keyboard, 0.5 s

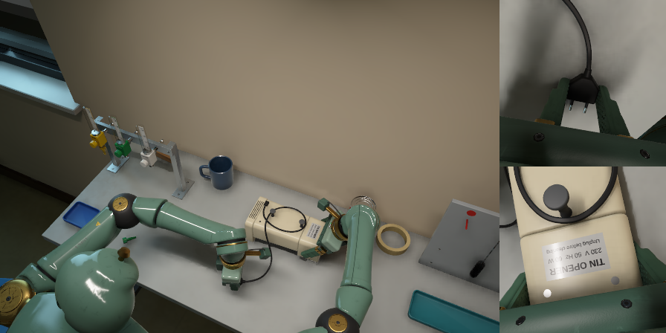R 152 1071 651, -52 82 25, 44 1 90, 97. L -73 1111 548, -1 100 1, -12 1 -99, 34. Camera 1125, -2 75 66, 100 3 0

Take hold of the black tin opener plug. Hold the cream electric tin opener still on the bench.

R> s1 x10 L> a5 r79 w31 i3 e3 l5 x10
